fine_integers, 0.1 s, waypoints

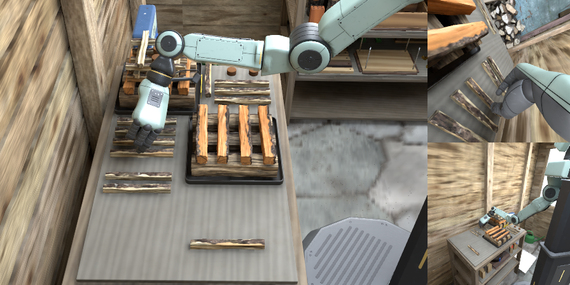R 601 449 64, 35 25 -90, -59 81 0, 11, tips 19 35 149, 21 77 150, 8 52 89, -13 48 80. Base. Camera -137 1154 1015, 42 -59 -69, -81 -59 1
60063,44857,6405,-8394,25825,1883,1080,1948,3466,14854,2054,7694,15033,781,5218,8913,-1330,4848,7987,0,0,0

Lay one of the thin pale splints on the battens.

60070,44962,3754,-8320,25875,1837,1072,1968,3530,14868,2040,7573,15036,774,5210,8941,-1328,4847,7997,1,0,0
